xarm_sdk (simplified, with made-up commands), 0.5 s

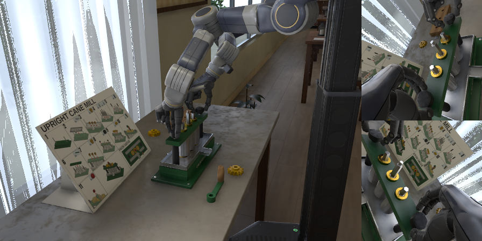R 371 -17 176, 0 0 -100, 95 32 0, 34, tips 15 22 124, 24 71 125, 6 71 125, -9 40 62, -21 40 56. L 431 210 176, 0 0 -100, -49 87 0, 34, tips 16 -22 124, 24 -71 125, 7 -71 125, -9 -40 64, -21 -39 58. Base. Camera 241 1200 622, 15 -91 -37, -99 -15 -3
right.set_servo_cartesian([371.2, -17.0, 176.1, 179.8, 0.2, 108.7])
right.set_gripper_position(300)
right.move_thumb(14.9, 22.2, 124.0)
right.move_index(24.1, 71.1, 125.0)
right.move_middle(5.8, 71.2, 125.0)
right.move_ring(-9.4, 39.8, 62.0)
right.move_little(-21.4, 39.7, 55.7)
left.set_servo_cartesian([430.7, 209.9, 175.9, -179.9, 0.1, -150.9])
left.set_gripper_position(302)
left.move_thumb(15.6, -21.9, 124.4)
left.move_index(23.7, -70.8, 125.2)
left.move_middle(6.6, -71.1, 124.7)
left.move_ring(-9.5, -39.9, 64.4)
left.move_little(-21.2, -39.4, 58.0)
base.move(0.0, 0.0, 0.0)

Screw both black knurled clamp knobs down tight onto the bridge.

right.set_servo_cartesian([370.9, -19.2, 175.8, 179.9, 0.1, 155.3])
right.set_gripper_position(243)
right.move_thumb(15.2, 29.1, 123.2)
right.move_index(23.3, 67.0, 124.8)
right.move_middle(6.0, 66.7, 124.8)
right.move_ring(-10.4, 39.8, 66.0)
right.move_little(-21.4, 38.7, 59.7)
left.set_servo_cartesian([430.7, 209.3, 176.4, -180.1, 0.2, -104.6])
left.set_gripper_position(125)
left.move_thumb(15.8, -29.7, 123.6)
left.move_index(23.3, -66.8, 124.8)
left.move_middle(6.6, -65.6, 124.6)
left.move_ring(-9.5, -39.9, 65.1)
left.move_little(-21.2, -39.4, 59.8)
base.move(-0.1, 0.1, 0.0)
